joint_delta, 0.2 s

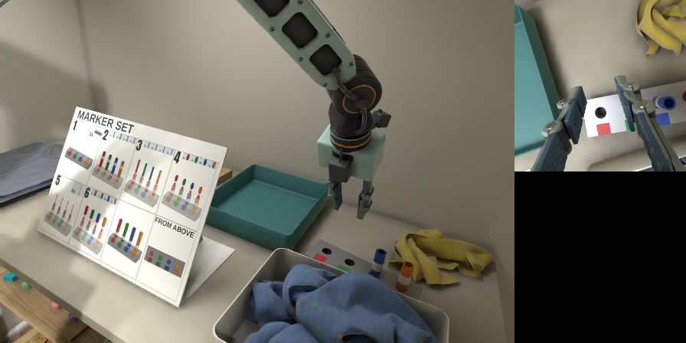R joints 46 46 8 82 18 32 -49, 589 -393 154, 44 -4 -90, -10 -99 -1, 40. Torso joints 395. Base. Camera -10 -490 494, 80 41 -44, 48 -87 6

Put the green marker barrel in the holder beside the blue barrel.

R453485498524494483528500 B500500500
